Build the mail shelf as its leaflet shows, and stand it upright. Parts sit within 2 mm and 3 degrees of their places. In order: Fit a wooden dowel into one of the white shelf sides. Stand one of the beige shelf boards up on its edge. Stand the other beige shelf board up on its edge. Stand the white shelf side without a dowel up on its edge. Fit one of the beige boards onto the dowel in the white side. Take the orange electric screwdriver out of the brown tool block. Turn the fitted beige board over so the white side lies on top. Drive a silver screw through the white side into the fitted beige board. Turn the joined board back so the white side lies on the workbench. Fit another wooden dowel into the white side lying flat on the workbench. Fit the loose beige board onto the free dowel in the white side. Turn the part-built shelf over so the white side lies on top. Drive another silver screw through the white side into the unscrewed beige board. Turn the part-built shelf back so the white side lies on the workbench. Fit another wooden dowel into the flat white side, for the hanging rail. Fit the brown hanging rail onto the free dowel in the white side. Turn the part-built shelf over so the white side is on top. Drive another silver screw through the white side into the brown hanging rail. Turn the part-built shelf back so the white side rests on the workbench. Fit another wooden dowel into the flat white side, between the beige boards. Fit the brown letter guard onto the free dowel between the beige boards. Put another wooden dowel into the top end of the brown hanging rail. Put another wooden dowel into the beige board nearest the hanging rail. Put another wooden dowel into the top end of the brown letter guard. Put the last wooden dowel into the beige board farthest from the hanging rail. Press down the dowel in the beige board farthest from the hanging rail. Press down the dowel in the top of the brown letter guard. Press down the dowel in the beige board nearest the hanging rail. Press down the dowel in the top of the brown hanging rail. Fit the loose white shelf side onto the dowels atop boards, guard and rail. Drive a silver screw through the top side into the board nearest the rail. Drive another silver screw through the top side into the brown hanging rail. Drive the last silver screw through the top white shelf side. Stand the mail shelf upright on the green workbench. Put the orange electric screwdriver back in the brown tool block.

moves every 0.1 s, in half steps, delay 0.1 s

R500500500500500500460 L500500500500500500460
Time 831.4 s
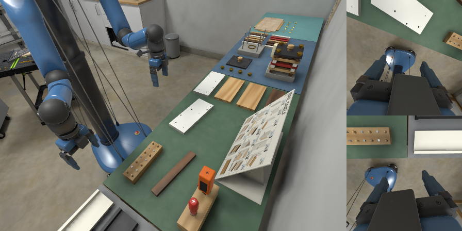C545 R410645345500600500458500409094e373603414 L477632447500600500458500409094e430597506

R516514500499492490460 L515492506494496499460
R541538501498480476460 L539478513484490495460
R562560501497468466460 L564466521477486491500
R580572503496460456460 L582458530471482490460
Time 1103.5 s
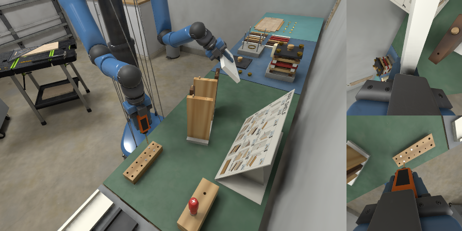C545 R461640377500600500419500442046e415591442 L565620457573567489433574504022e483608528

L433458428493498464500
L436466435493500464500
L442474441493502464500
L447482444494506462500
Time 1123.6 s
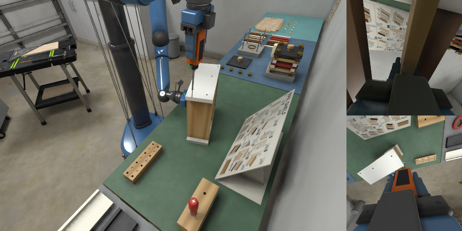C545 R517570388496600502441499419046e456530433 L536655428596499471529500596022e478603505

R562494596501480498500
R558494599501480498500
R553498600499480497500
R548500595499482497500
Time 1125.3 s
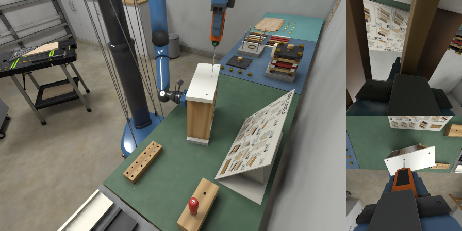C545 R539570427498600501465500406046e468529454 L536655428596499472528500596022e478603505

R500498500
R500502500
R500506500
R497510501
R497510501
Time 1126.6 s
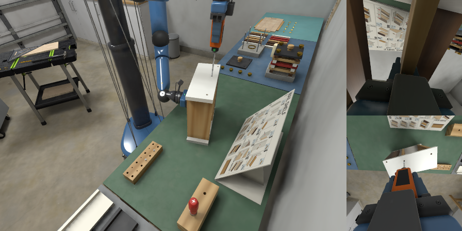C545 R539576427498600501465500406046e467533454 L536655428596499472528500596022e478603505

R499508502
R499508502
R500510500
R498508499
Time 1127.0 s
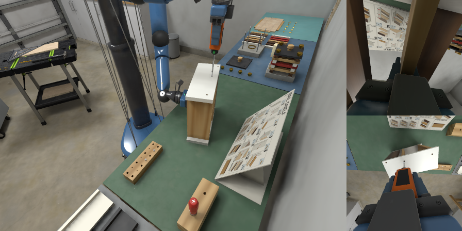C545 R539579427498600501465500406046e467535454 L536655428596499472528500596022e478603505

R497512501
R500498500 L500500500500500500500
hold
R500498500
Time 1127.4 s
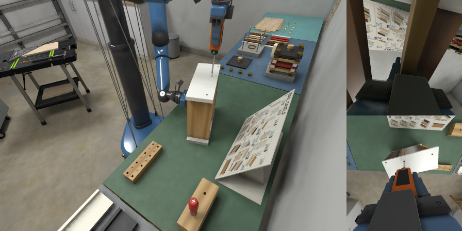C545 R539579427498600501465500406046e467535454 L536655428596499472528500596022e478603505

hold
hold
hold
hold
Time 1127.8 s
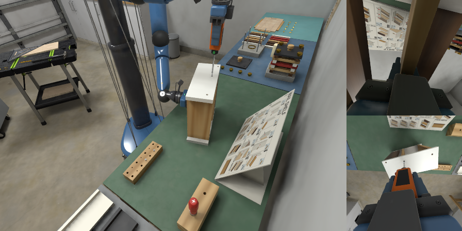C545 R539579427498600501465500406046e467535454 L536655428596499472528500596022e478603505

hold
R498500499
R498504499
R498510499
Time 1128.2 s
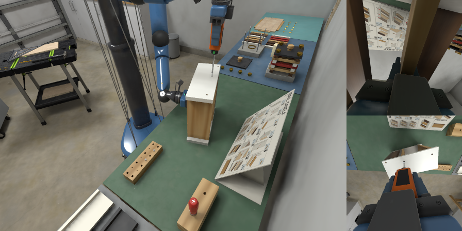C545 R539579427498600501465500406046e467535454 L536655428596499472528500596022e478603505

R498516499
R500522500
R500528500
R497532501
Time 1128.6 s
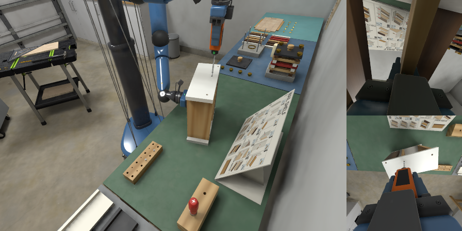C545 R539579427499600501465500406046e467535454 L536655428596499471529500596022e478603504

R497538501
R498540499
R498542499
hold
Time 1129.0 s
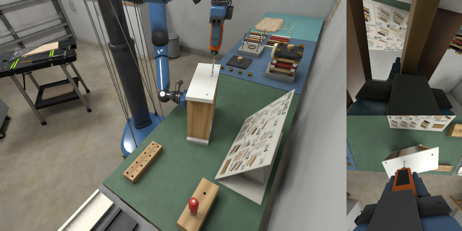C545 R539579427499600500465500406046e467535454 L536655428596499471529500596022e478602504

hold
R498542499
hold
hold
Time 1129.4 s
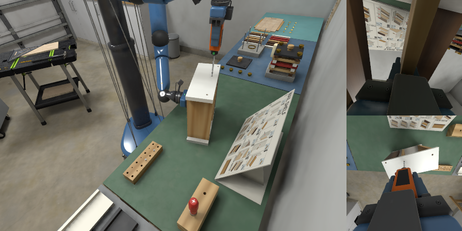C545 R539580427499600501465500406046e467535454 L536655428596499472528500596022e478602504

hold
R501542498
hold
hold
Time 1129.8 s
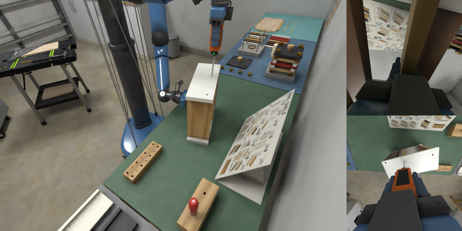C545 R539580427499600501465500406046e467535454 L536655428596499472528500596022e478603504

R498540499
R498542499
hold
hold
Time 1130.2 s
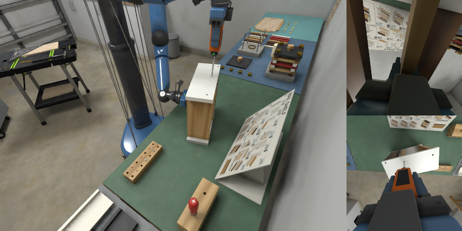C545 R539581427499600500465500406046e467536454 L536655428596499472528500596022e478603504

hold
R498542499
hold
R498542499
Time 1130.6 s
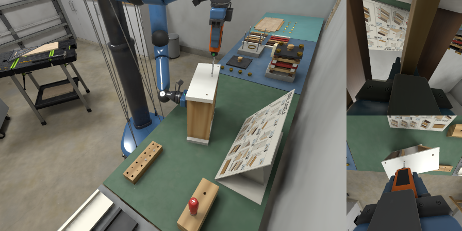C545 R539581427499600500466500406046e467536454 L536655428596499472528500596022e478603504

hold
R501542498
hold
R498542499
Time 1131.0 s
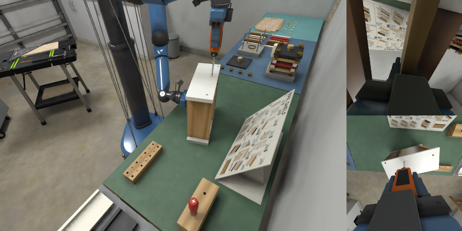C545 R539581427499600501466500406046e467536454 L536655428596499472528500596022e478603504

R498542499
hold
R498542499
R498542499
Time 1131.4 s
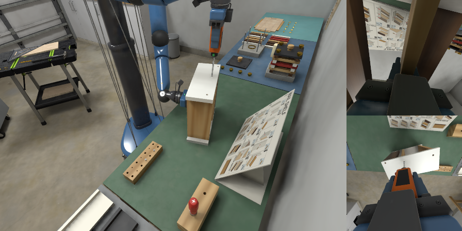C545 R539582427499600500466500406046e467536454 L536655428596499471529500596022e478603504

R498542499
hold
R498542499
hold
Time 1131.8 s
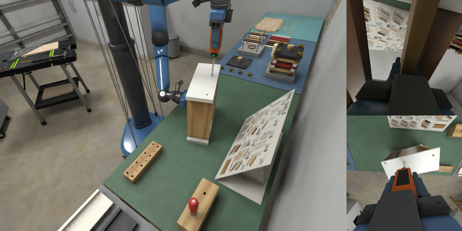C545 R539582427499600500466500406046e466537454 L536655428596499472529500596022e478603504

R498542499
hold
R498542499
hold
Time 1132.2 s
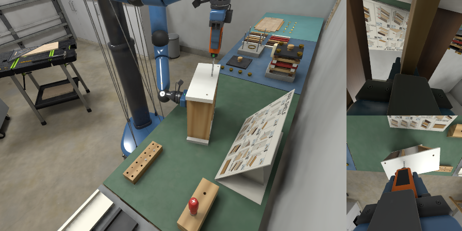C545 R539582427499600500466500406046e466537454 L536655428596499471529500596022e478603504

R498542499
hold
R498542499
R498542499
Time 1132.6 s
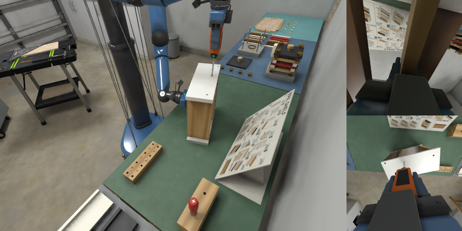C545 R539583427499600500466500406046e466537454 L536655428596499471529500596022e478603504

R498542499
R498542499
R498542499
R498544499
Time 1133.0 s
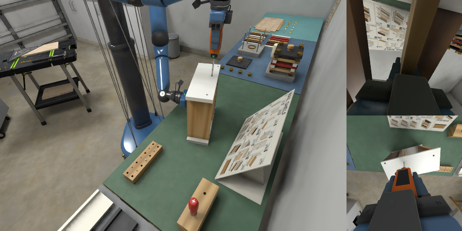C545 R539583427499600500466500406046e466537454 L536655428596499471529500596022e478603504

hold
hold
hold
hold
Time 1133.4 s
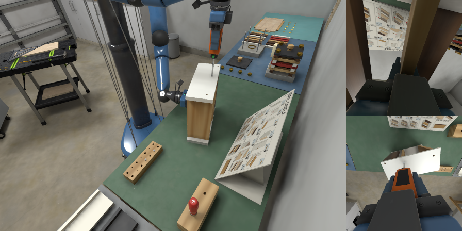C545 R539583427499600500466500406046e466537454 L536655428596499471529500596022e478603504

R498542499
R498542499
R498544499
hold
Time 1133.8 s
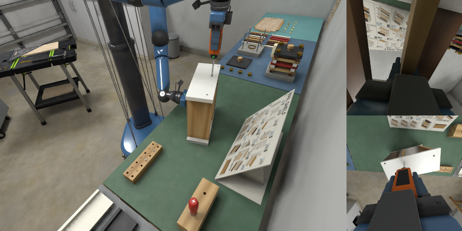C545 R539584427499600500466500406046e466537454 L536655428596499471529500596022e478603504

hold
hold
hold
R498542499
